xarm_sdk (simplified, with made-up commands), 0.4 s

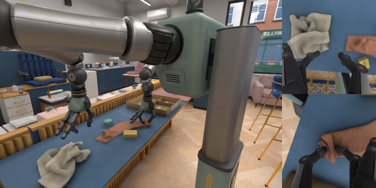R 333 -34 20, 1 1 -100, 65 76 2, 19, tips 0 -13 145, 23 102 129, 0 23 146, -23 102 129. L 365 366 127, 1 2 -100, 23 -97 -2, 49, tips 0 34 145, 23 -101 131, 0 -32 147, -23 -101 131. Base. Camera -222 574 437, 68 -68 -27, -71 -71 0
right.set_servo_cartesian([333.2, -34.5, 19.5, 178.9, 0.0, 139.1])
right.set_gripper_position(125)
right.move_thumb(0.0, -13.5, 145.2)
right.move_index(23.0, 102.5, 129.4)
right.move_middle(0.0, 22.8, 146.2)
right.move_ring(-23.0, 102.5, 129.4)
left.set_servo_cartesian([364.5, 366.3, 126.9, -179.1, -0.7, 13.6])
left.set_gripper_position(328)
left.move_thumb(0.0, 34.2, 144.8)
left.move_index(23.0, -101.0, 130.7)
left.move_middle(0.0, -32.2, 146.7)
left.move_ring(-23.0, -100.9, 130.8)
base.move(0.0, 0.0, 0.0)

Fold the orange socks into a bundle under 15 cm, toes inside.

right.set_servo_cartesian([334.6, -32.7, 18.0, 179.3, 0.0, 139.2])
right.set_gripper_position(0)
right.move_thumb(0.0, -5.0, 145.3)
right.move_index(23.0, 102.5, 129.5)
right.move_middle(0.0, 16.9, 147.1)
right.move_ring(-23.0, 102.5, 129.5)
left.set_servo_cartesian([364.5, 366.2, 126.9, -179.1, -0.7, 13.6])
left.set_gripper_position(327)
left.move_thumb(0.0, 33.9, 144.7)
left.move_index(23.0, -103.2, 128.5)
left.move_middle(0.0, -32.1, 146.7)
left.move_ring(-23.0, -103.2, 128.5)
